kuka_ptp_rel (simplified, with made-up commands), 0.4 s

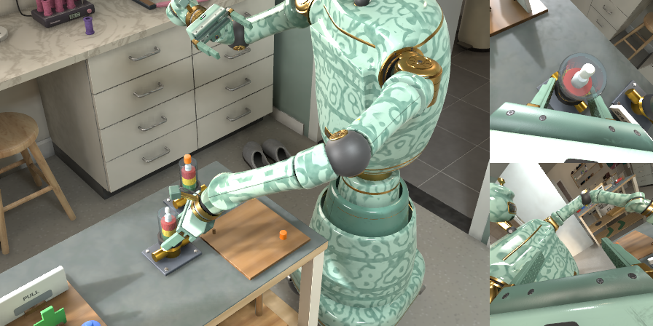R joints 47 44 -14 113 -70 97 -56, 387 -148 364, -33 94 -7, 87 28 -40, 110. L joints 101 35 -121 79 -107 23 18, 679 182 65, 55 -36 -75, -54 -84 1, 59. Torso joints 260. Camera 939 1280 1141, -30 -73 -61, -92 38 -1

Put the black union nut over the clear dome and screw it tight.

R: PTP_REL {A1 0.19, A2 0.07, A3 0.24, A4 0.18, A5 0.18, A6 -0.04, A7 0.32}
L: PTP_REL {A1 -10.21, A2 1.49, A3 18.45, A4 -10.85, A5 28.66, A6 14.99, A7 -61.01}
L: GRIP(55.2)
SET_torso({t1 -1.9})
